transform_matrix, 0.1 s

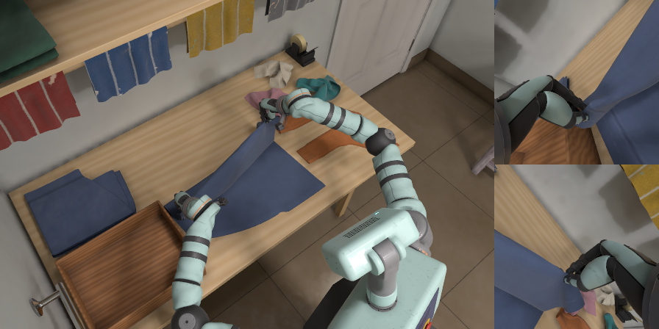R 696 -332 986, 14 -2 -99, 98 -10 14, 0, tips 14 29 104, 18 41 105, 4 37 105. L 704 59 898, 14 -1 -99, -98 10 -14, 2, tips 12 -27 104, 18 -42 105, 3 -40 105. Base. Camera 178 421 2052, 35 -44 -83, -77 -63 2
right matrix: 0.101 0.985 0.141 0.696 0.995 -0.099 -0.018 -0.332 -0.004 0.142 -0.990 0.986; gripper: 0.000; thumb: 0.014 0.029 0.104; index: 0.018 0.041 0.105; middle: 0.004 0.037 0.105
left matrix: -0.104 -0.985 0.140 0.704 -0.995 0.102 -0.015 0.059 0.000 -0.140 -0.990 0.898; gripper: 0.002; thumb: 0.012 -0.027 0.104; index: 0.018 -0.042 0.105; middle: 0.003 -0.040 0.105
base: 0.000 0.000 0.000

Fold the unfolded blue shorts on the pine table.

right matrix: 0.101 0.985 0.141 0.696 0.995 -0.099 -0.018 -0.332 -0.004 0.142 -0.990 0.985; thumb: 0.017 0.064 0.086; index: 0.014 0.019 0.092; middle: 0.005 0.027 0.098
left matrix: -0.103 -0.985 0.140 0.704 -0.995 0.102 -0.015 0.059 0.000 -0.141 -0.990 0.896; gripper: 0.000; thumb: 0.017 -0.063 0.086; index: 0.014 -0.016 0.090; middle: 0.005 -0.029 0.098
